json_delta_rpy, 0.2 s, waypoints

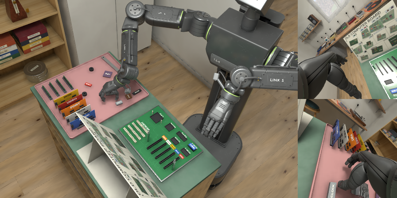R 503 -411 47, 0 1 -100, 66 -75 -1, 47, tips 12 9 104, 20 69 105, 5 69 105, -8 34 56, -17 33 50. L 515 111 330, 0 0 -100, -100 0 0, 81, tips 13 10 103, 18 -89 104, 3 -90 105, -11 -90 102, -24 -88 86. Base. Camera 1149 266 1202, -52 -36 -78, -61 79 4

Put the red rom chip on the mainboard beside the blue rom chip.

{"right": {"position": {"x": -10.1, "y": -85.7, "z": -0.6}, "rotation": {"roll": -0.5, "pitch": 0.0, "yaw": -14.8}, "grip": 0.59, "thumb": {"thumb_x": 0.0, "thumb_y": -0.1, "thumb_z": 0.0}, "index": {"index_x": 0.1, "index_y": 0.3, "index_z": 0.0}, "middle": {"middle_x": 0.0, "middle_y": -0.1, "middle_z": 0.0}, "ring": {"ring_x": -0.1, "ring_y": 0.7, "ring_z": -0.1}, "little": {"little_x": 0.2, "little_y": 0.0, "little_z": 0.1}}, "left": {"position": {"x": 0.1, "y": 0.1, "z": 0.1}}, "base": {"forward": 0.0, "left": -0.1, "turn_left": 0.0}}
